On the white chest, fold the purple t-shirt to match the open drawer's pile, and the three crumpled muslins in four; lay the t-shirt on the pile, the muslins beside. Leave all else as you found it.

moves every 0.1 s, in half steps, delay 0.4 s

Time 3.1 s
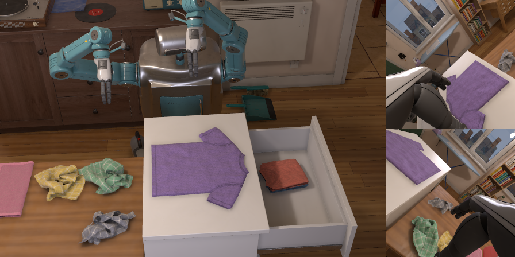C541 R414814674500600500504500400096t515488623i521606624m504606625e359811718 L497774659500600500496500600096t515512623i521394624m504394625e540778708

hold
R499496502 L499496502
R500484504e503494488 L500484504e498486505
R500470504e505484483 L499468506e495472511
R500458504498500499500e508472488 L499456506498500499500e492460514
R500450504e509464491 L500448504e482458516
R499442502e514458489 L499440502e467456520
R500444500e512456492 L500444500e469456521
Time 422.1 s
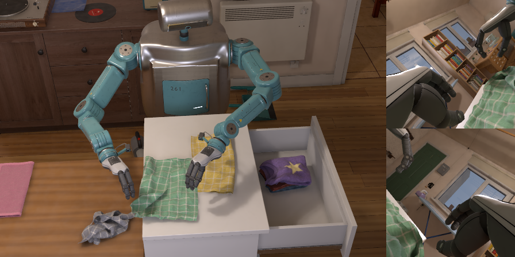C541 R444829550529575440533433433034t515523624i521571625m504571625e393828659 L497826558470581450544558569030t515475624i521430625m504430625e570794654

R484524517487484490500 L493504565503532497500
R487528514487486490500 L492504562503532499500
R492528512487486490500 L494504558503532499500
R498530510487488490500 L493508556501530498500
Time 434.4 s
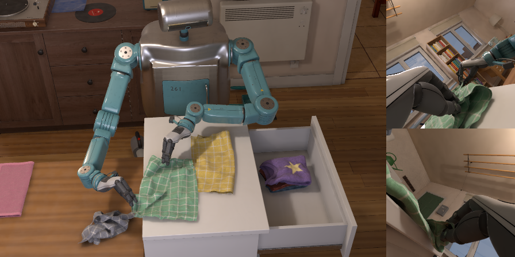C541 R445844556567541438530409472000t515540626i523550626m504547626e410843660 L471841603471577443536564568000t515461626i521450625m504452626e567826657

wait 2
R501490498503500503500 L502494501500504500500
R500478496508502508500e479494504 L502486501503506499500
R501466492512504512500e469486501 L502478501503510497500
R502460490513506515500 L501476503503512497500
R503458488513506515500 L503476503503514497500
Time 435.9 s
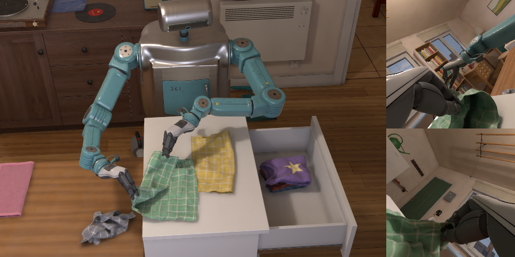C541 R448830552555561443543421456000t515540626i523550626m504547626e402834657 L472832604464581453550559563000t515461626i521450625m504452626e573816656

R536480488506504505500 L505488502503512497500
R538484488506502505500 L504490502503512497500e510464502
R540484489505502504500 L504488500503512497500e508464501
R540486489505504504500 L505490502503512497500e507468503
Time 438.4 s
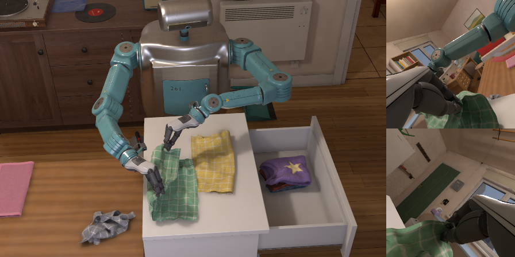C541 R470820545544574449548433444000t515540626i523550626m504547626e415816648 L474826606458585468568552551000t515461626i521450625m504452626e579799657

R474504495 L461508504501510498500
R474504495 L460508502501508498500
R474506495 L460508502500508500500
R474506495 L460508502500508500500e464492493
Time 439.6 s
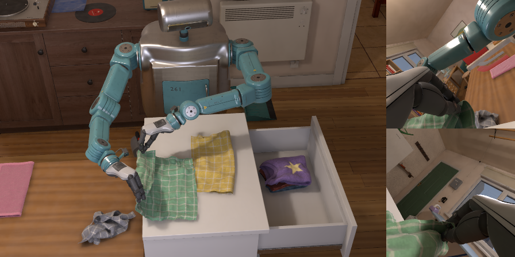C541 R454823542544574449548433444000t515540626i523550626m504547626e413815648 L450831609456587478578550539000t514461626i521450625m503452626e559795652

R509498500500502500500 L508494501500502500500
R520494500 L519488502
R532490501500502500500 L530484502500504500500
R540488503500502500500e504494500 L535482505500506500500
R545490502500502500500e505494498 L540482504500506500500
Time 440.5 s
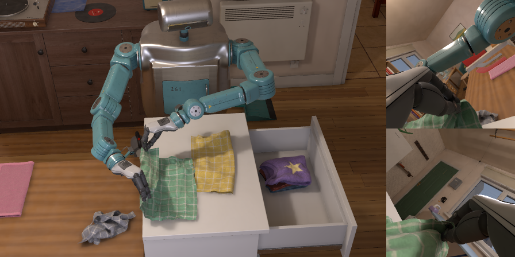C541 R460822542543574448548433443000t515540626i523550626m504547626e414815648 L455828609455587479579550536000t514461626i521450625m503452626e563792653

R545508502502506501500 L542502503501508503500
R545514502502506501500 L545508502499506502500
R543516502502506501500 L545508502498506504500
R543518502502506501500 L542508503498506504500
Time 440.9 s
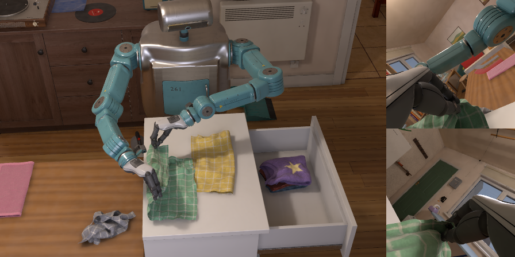C541 R469821542541574447546433441000t515540626i523550626m504547626e416815647 L464826610454587480580550533000t514461626i521450625m503452626e572791655

R540520503501506503500 L540510503499506502500
R537522501499506502500 L539514502499504502500e530526516
R534526502500506500500 L538518504501504503500e529528517
R534530502502506501500 L536520503500504504500e529532519
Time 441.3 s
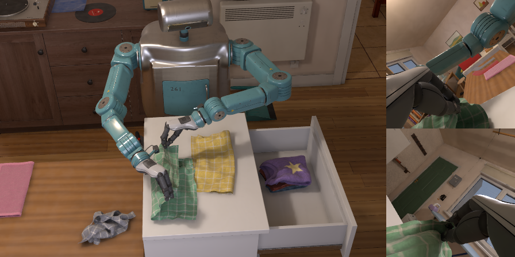C541 R478823543539575447544434439000t515540626i523550626m504547626e420815647 L473827611451586482581552529000t514461626i521450625m503452626e580799658

R532532501502504501500 L534524502498504504500
R526528501502504501500 L528522501
R517522501 L519516502499502502500
R509510500 L508508501
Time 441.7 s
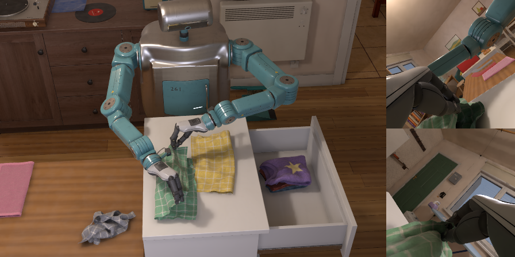C541 R486828543536576445542435437000t515540626i523550626m504547626e425816647 L481829611449584484580554526000t514461626i521450625m503452626e587805661

hold
R500500500
hold
hold
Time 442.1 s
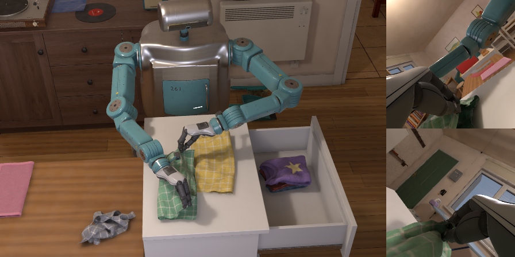C541 R492834543534577445540436435000t515540626i523550626m504547626e430818647 L487833612447583484580555524000t514461626i521450625m503452626e591811664

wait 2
R501500507 L502500501
R500500515502500501500 L503500503499500502500
R499502522504500502500 L505502504
R503502523503498503500 L505502504498500504500
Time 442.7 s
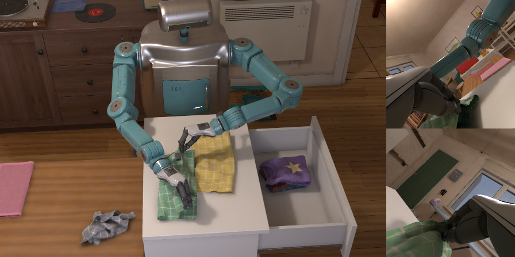C541 R492834543534577445540436435000t515540626i523550626m504547626e430818647 L487834612447583484580556524000t514461626i521450625m503452626e591812664

R503504519505498504500 L503504503500502504500
R504506511505498502500 L499506502500502504500
R503512503507498503500 L496512500498502505500
R504516500508496506500 L496520500498504505500
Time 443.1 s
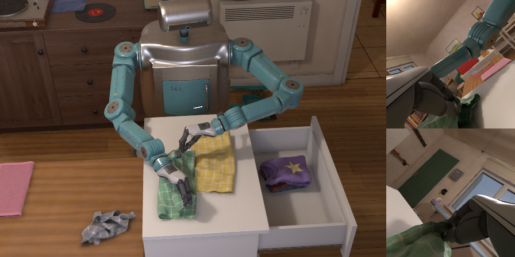C541 R492835547533578447541437434000t515540626i523550626m504547626e427820648 L488834612446582484579557523000t514461626i521450625m503452626e592812665

R504516500506496505500 L496520500500504504500
R504514500505498502500 L494516499501504503500
R502508501504500502500 L496510500499502502500
R500502500
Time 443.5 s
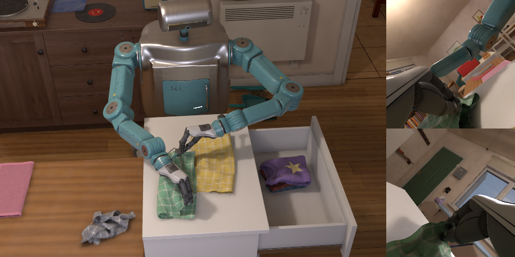C541 R493836549532580450543440432000t515540626i523550626m504547626e426821648 L488835613443581484578559522000t514461626i521450625m503452626e592816666

hold
hold
R499502493498500499500 L502500496501500498500
R499502487498502499500 L502500495
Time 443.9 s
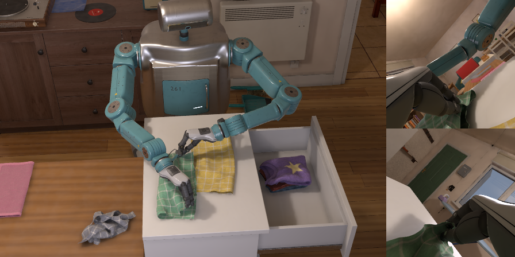C541 R493839549531583454546444431000t515540626i523550626m504547626e428820648 L487839613441579485577561520000t514461626i521450625m503452626e590821666

R503502484496502498500 L501502492502500496500
R504504482495502498500 L504506491501500494500
R502508481496504498500 L503510493501500494500
R502512486498504499500 L502512495501500494500
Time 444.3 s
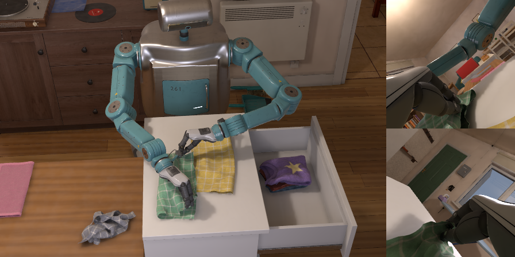C541 R493839548531583453546444431000t515540626i523550626m504547626e428820648 L487839612441579485577561520000t514461626i521450625m503452626e590821666

R501514492 L503514497502500495500
R502514496500502500500 L503512497502500496500
R501510498 L501508498
hold
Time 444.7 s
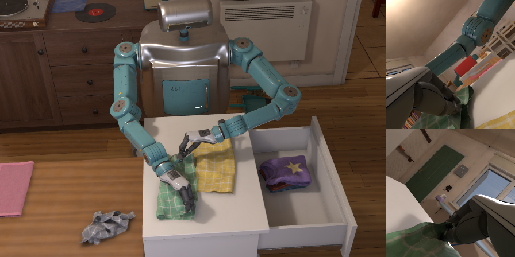C541 R494840544531581450543442431000t515540626i523551626m504547626e433818647 L487840611444582486579558520000t514461626i521450625m503452626e590820665

hold
hold
R500498500t500508497i498494498m500499499 L499496502t501490498i500504499m501502499
R501494498t500500499i499502500m500507500 L500494500t501498499i500496500m500494499
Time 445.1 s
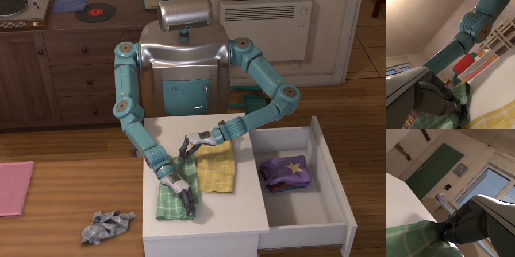C541 R494843544530581450543442431000t515540626i523551626m504547626e436819648 L488842610446583486580556521000t514461626i521450625m503452626e589820665

Rt500492499i499513501m500512499 Lt501508499i500487501m500484501
R500498500t500489499i499515501m500516500 L500498500t501512498i500485500m500484500
Rt500489499i499514500m500513500 Lt501512499i500488499m501489499
Rt500494499i500507498 Lt500507499i500495499
Rt500498500i500502499m500503500 Lm500499499
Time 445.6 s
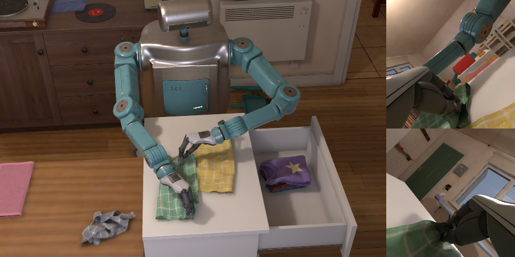C541 R494842543530581450543442431000t515539626i522551626m504551625e436818648 L488842610446583486580556521000t514460626i521447626m504448626e589820665

hold
hold
hold
R504500495495502496500 L503496503502500496500
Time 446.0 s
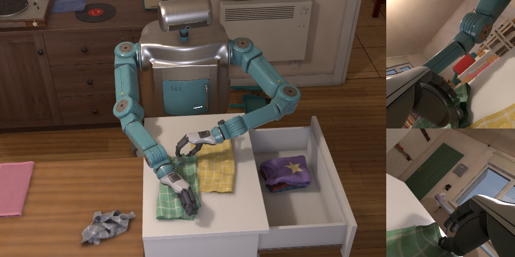C541 R494842543530581450543442431022t515528624i521565625m504565625e436818648 L488841611446583486580556521022t515472624i521434625m504435625e589819665

R509500491492506494500 L504488506501500492500
R515500487486508492500 L508478508503500488500
R517498486483510490500 L508472508505500485500e503444493
R517496486484510491500 L508466506504500480500e500434491
R513490490489508495500e523502503 L507462503506500476500e491436490
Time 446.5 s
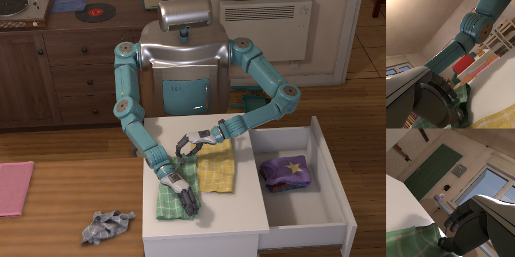C541 R494842543531580449542440431022t515528625i521566626m504566625e436818648 L488841611447583486581555521022t515472624i521434625m504435625e589819665

R497466503e477510498 L505462502505500478500
R475442513504504502500 L506466501504500482500
R457438523507504503500 L506474501504500486500
R454448530509504504500 L506482501503500488500
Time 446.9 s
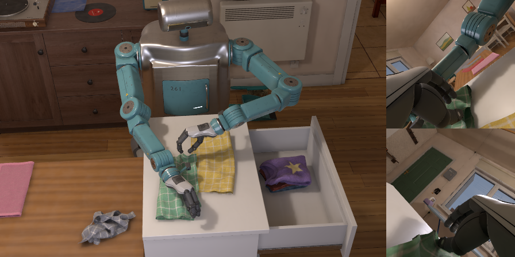C541 R498841540532572438532430436022t515528625i521566626m504566625e442820649 L490835612458590489587543522023t515472624i521434625m504435625e590808663

R450462533509504504500 L507488499502500490500
R447466535509504504500 L504488500501500492500
R442472542511502505500 L504490500502500495500
R438474545511502505500 L504492500502500495500
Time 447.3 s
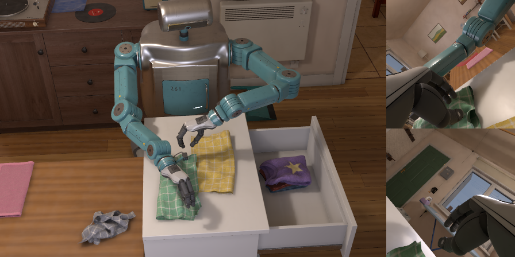C541 R493831542530573438531432434022t515528625i521566626m504566625e434822648 L492829613468595491592533523023t515472624i521434625m504435625e588799662

R437476548511504505500 L504494500502500495500
R438478551511504505500e430494515 L504494500501500494500
R441480555511502505500 L504494500501500494500
R442482555511502505500 L504494500502500495500
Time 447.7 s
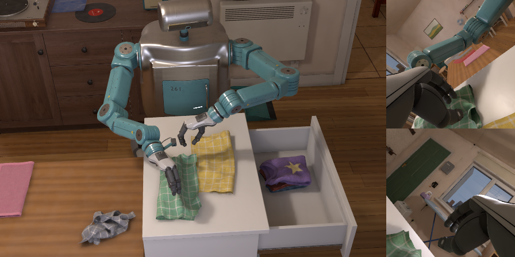C541 R480824551525579443532438428022t515528625i521566626m504566625e419824649 L494827613475596493593526524023t515472624i521434625m504435625e586796661

R448486558512504503500 L504496500502500495500
R454490558512504503500 L504498500501500494500
R465494559511504505500 L504500502501500494500
R473494560511504505500 L504498500502500495500
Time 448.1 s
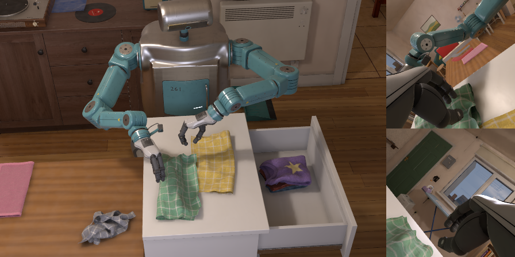C541 R469820561521583448532444424022t515528625i521566626m504566625e405824652 L495825613478597494594522524023t515472624i521434625m504435625e585794661

R481496562514504504500 L504498500502500496500
R486500562514504504500 L503500499500500496500
R487500564514504504500 L502500501
R486500566514506504500 L502500501502500496500
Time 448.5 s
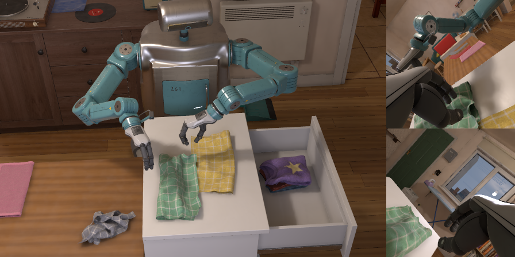C541 R458817575517587454531451418022t515528625i521566626m504566625e394823657 L496825613483598495595518525023t515472624i521434625m504435625e584792661

R490502568514506504500e478486510 L504500500502500496500
R490504568514506504500 L504500500502500496500
R490504572514506504500
R491504575514506504500 L503500499502500496500
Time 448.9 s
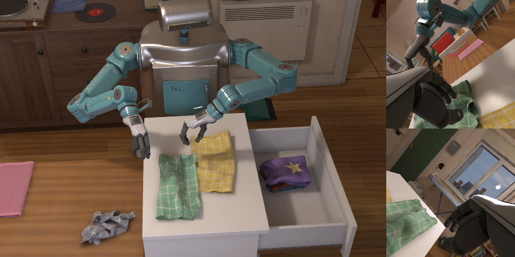C541 R455817589513592462529460413022t515528625i521566626m504566625e389822660 L496825613486599496596515525023t515472624i521434625m504435625e584791660

R491506575514504504500 L503500499
R493510576514504504500 L502500501500500496500
R494512578514506504500 L502500501500500496500
R494512576514506504500e489480506 L502500501
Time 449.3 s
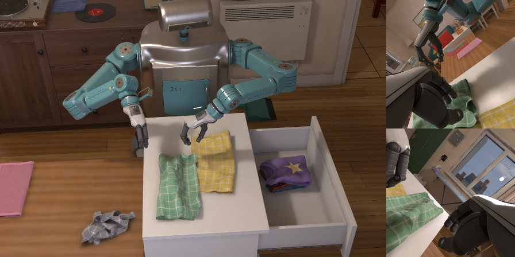C541 R453818602510595469526467409022t515528625i521566626m504566625e384820662 L497825613488599497596513525023t515472624i521434625m504435625e583790660

R496512564511504505500e483470508 L503500499501500498500
R499510548509502504500e482470507 L502500501501500498500
R499506526506502501500e489480504 L500500500501500498500
hold
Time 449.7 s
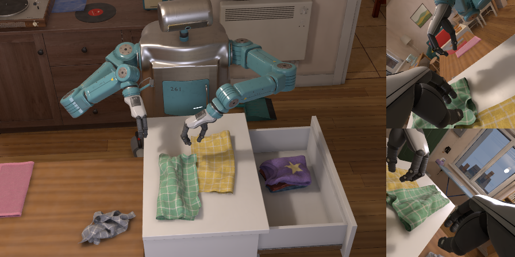C541 R451820619506597477523476406022t515528625i521566626m504566625e382819664 L498825613491600497596510525023t515472624i521434625m504435625e583789660

R500500500
hold
hold
B495500500
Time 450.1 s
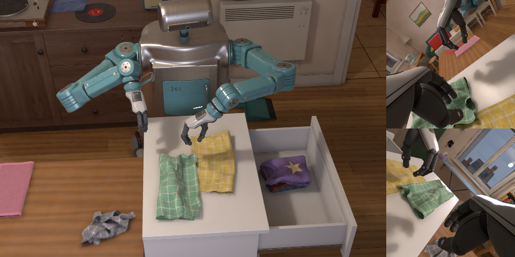C541 R450822630504598483521483404022t515528625i521566626m504566625e379814665 L498825613492600498597508525023t515472624i521434625m504435625e582789660

B483500500
B470500500
B466500500
B473500500
B488500500
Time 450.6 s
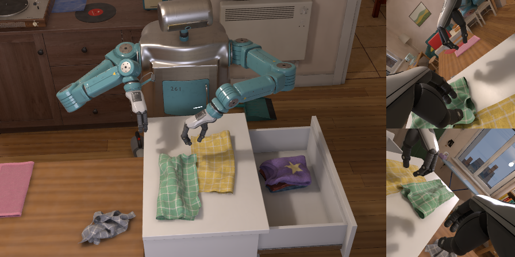C541 R450822630504599484521483404022t515528625i521566626m504566625e379814666 L498825614492600498597508525023t515472624i521434625m504435625e582789661

hold
hold
hold
hold
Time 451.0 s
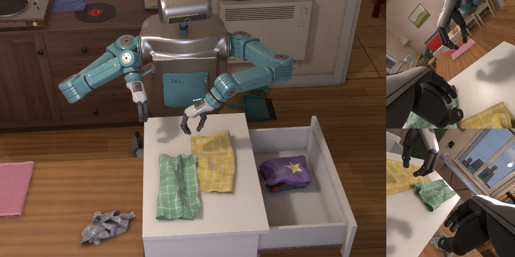C541 R449822644504598483521482404022t515528625i521566626m504566625e378814679 L497824628492600497597508525023t515472624i521434625m504435625e582789673

hold
hold
hold
R502500501 L502500501t500501500i500499500m500498500
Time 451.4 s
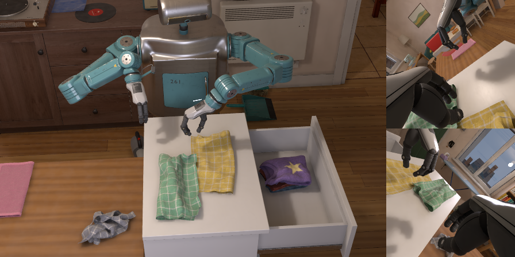C541 R450822643504599483521483404022t515528625i521566626m504566625e378814679 L498825626492600498596508525023t515472624i521434625m504435625e582789674

R513500501500498500500t500497500i500502500m500502500e505490494 L511498505500494500500t500502500i500498500
R528502501502494501500e513480486 L525496509500486500500m500498500
R547504503504492502500t500498500e529484474 L539494515500476500500
R560506503504490502500e544494465 L546492519500470500500
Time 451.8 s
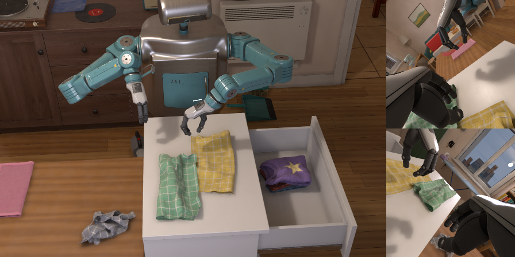C541 R450822643504599483521483404022t515528625i521566626m504566625e378814679 L498825626492600498597508525023t515472624i521434625m504435625e582789674

R566506503504488502500e547492464 L549494522500466500500
R566508503506488501500e542480469 L548496521500466500500
R565510502504488500500e543482473 L546498520500466500500
R565512502504488500500 L543498521500466500500
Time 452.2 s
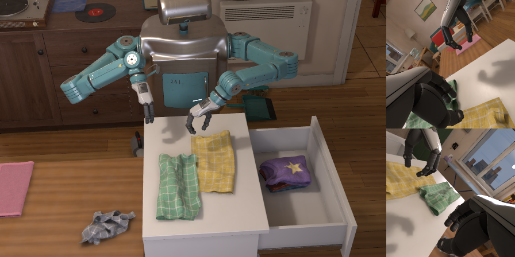C541 R457823643504599485525484404026t515526625i521567626m504567625e381811676 L503824629492600497593508537026t515474624i521432625m504432625e587787677

R565512502503488499500 L539500522501468503500
R563512502503490499500 L537504521502468505500
R563514502502492496500 L535508520502470505500
R564516500501494494500 L535514520502470505500
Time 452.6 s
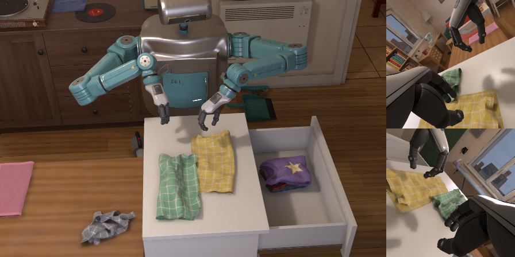C541 R470825644504599489534488407026t515526625i521567626m504568625e391808669 L513823633493600495581509558026t515474624i521432625m504432625e597784685

R563518497501494492500 L533522519502470505500
R561522496501494492500 L532528521501470507500
R562524495501494492500 L530534522501470507500
R559522496501494494500 L526534520501472507500
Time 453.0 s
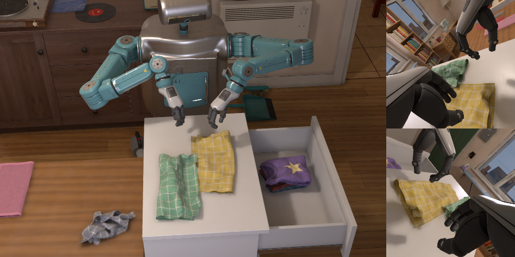C541 R482827645505599491539490409026t515526625i521567626m504568625e402809664 L520824637492599494567510573026t515474624i521432625m504432625e604783693

R548518495501496494500 L519530515502478505500
R535516496500496496500 L513524510503484503500e507506510
R519508497 L506514507502490501500e504496506
Le502500501
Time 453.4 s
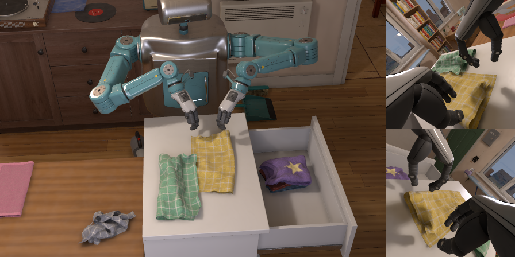C541 R497832644512599493543488411026t515526625i521567626m504568625e412813662 L528830642488599492547513588026t515474624i521432625m504432625e610786699

L500500500
R500500500
hold
hold
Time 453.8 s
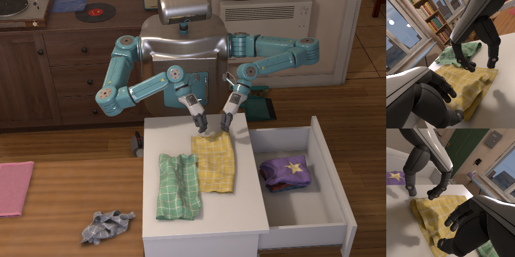C541 R504834643514599493545487412026t515526625i521567626m504568625e417815661 L530835644486599492537513592026t515474624i521432625m504432625e612788702

hold
L501498498
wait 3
R500508500 L500508500
R500518500 L500518500
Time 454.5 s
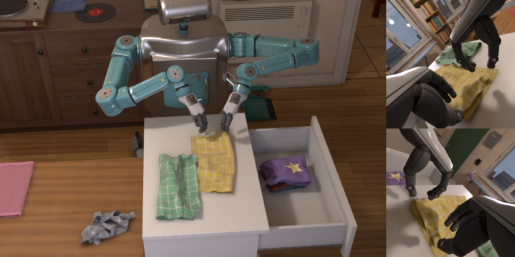C541 R504834643514599493545487412026t515526625i521567626m504568625e417815661 L530834644487599492537513592026t515474624i521432625m504432625e612788702

R500528500 L500528500
R500536500e491516505 L500536500
R500540500e489516504 L500540500
R500538500 L500538500
R498532499 L500532500
